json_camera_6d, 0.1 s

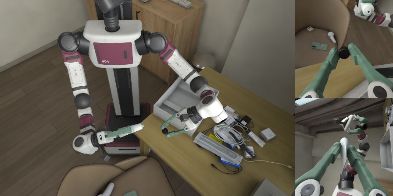R -75 130 839, 94 -31 -16, 22 15 97, 14. L 81 135 866, -78 51 35, -54 -84 3, 22. Camera 983, 0 -62 -79
{"right": {"position": [-0.075, 0.130, 0.839], "rotation": [0.275, 0.939, -0.205, 0.216, 0.147, 0.965], "gripper": 0.014}, "left": {"position": [0.081, 0.135, 0.866], "rotation": [-0.309, 0.165, -0.937, -0.538, -0.843, 0.029], "gripper": 0.022}}

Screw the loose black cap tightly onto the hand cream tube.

{"right": {"position": [-0.075, 0.130, 0.839], "rotation": [0.275, 0.939, -0.205, 0.216, 0.147, 0.965], "gripper": 0.009}, "left": {"position": [0.053, 0.111, 0.840], "rotation": [-0.183, 0.069, -0.981, -0.409, -0.912, 0.012], "gripper": 0.012}}
